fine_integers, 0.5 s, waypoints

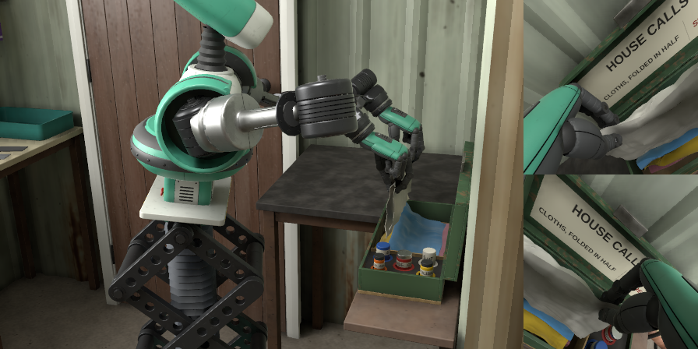R 453 -96 971, 11 -4 -99, 96 -25 11, 0, tips 15 38 126, 25 51 126, 7 53 125, -10 43 56, -22 42 51. L 517 79 972, 11 -3 -99, -91 40 -11, 0, tips 15 -39 125, 24 -52 125, 8 -53 126, -10 -43 56, -22 -42 51. Base. Camera 188 -1410 1487, -2 94 -34, 100 1 -3
45332,-9581,97073,24110,18578,906,0,1521,3843,12553,2488,5057,12583,715,5301,12537,-1005,4264,5566,-2187,4180,5086,51655,7878,97199,-16739,25718,-1310,0,1454,-3907,12514,2370,-5164,12542,778,-5340,12603,-1001,-4337,5596,-2186,-4184,5099,0,0,0

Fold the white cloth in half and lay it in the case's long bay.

45966,-9762,96772,23958,18458,1133,0,1666,5920,11769,2130,4043,12210,600,4542,12159,-1051,4216,5575,-2129,4122,5151,52389,7675,96851,-16642,25566,-1568,25,1672,-5880,11757,2152,-4339,12203,592,-4343,12104,-1020,-4307,5557,-2119,-4099,5175,6,0,-3
